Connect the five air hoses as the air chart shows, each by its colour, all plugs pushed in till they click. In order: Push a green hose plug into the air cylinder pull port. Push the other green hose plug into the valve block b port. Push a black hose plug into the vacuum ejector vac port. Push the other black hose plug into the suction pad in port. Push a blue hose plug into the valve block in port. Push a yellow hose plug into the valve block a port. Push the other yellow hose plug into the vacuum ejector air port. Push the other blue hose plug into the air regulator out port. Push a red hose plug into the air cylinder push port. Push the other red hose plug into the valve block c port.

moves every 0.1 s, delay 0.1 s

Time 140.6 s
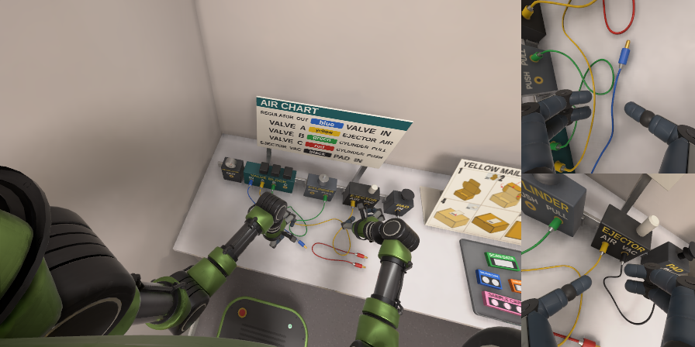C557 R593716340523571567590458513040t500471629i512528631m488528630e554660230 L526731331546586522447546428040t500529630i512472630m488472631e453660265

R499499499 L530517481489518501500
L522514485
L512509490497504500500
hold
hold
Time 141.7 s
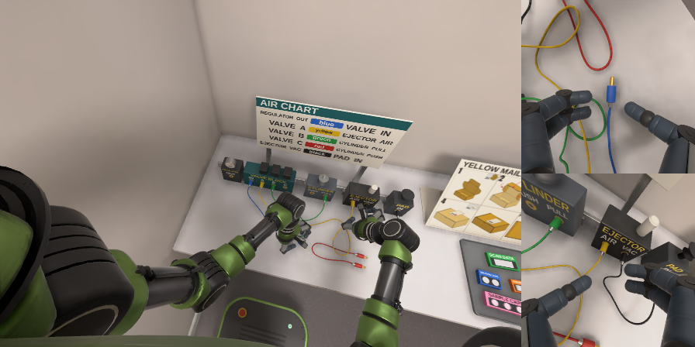C557 R592716340523571567590458514040t500471629i512528631m488528630e553660230 L537737323546589500433535435039t500529630i512473630m488472631e465657276

L505517500477493503500t500495500i500505500m500505500
L503515500479494503500t500495500i500505500m500505500
L502510499484495502500t500498499i500501500m500502500
L500505499t500491496i500506498m500506498
L498504497495498501500t500487492i500510495m500510496
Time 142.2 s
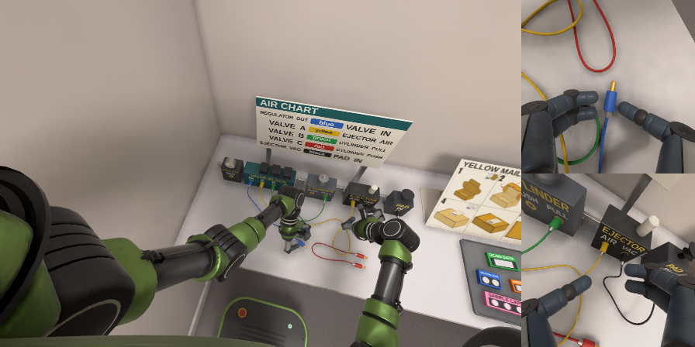C557 R592716340523571567590458514040t500471629i512528631m488528630e553660229 L539743323544588480438513423024t500521629i512480630m488480629e476650291

Lt500487493
Lt500493497i500507498m500509499
Lt500510507i500494504m500496505
Lt500512508i500492505m500495506
Lt500514507m500494506
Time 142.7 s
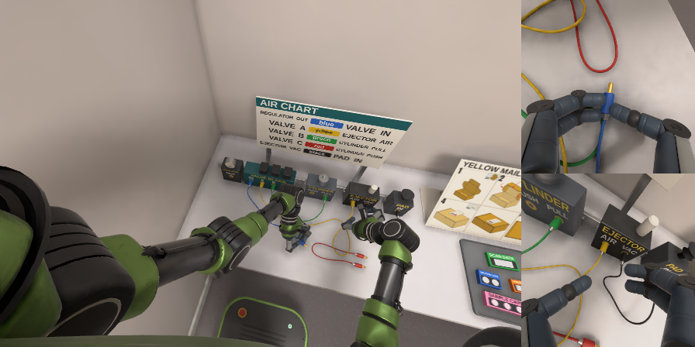C557 R592716340523571567590458514040t500471629i512528631m488528630e553660230 L539743323543587477439509421007t500511624i512488627m488485627e478648294

Lt500505502i500497501m500494506
Lm500493507
hold
Lm500493507
Lt500495500i500505500m500501504
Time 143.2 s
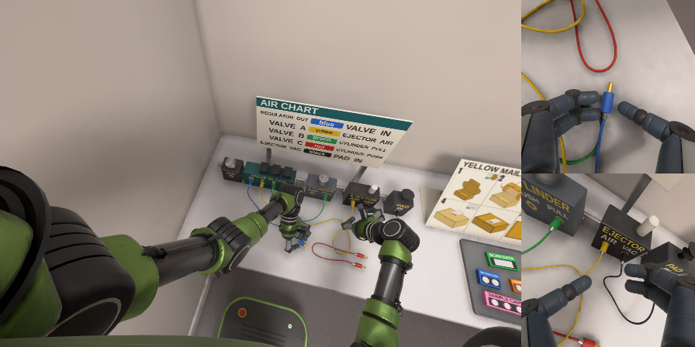C557 R593716340523571567589458514040t500471629i512528631m488528630e553660230 L539743323543587477439509421021t500521630i512481631m488484628e478648294

L499504498499501500500m500502503
Lt500494500i500505500m500503502
L498504497499501501500t500494500i500505500m500498502
Lt500494500i500505500
Lt500500499i500505500
